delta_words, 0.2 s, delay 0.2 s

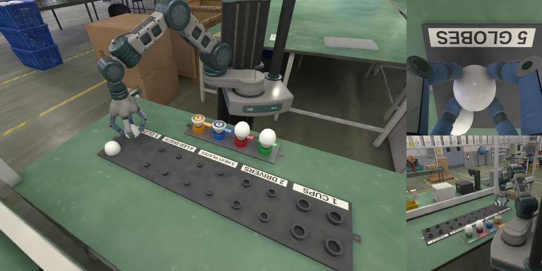R -319 522 646, -1 100 0, 29 0 -96, 52, tips 0 -35 157, 36 0 157, 0 37 157, -36 0 157. Base. Camera 575, -2 66 75, 100 3 0

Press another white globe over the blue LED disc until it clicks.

R right 92 up 30 away 2 tipaway 0 close 15t500514495i478500491m500477491r522500491 B500500500
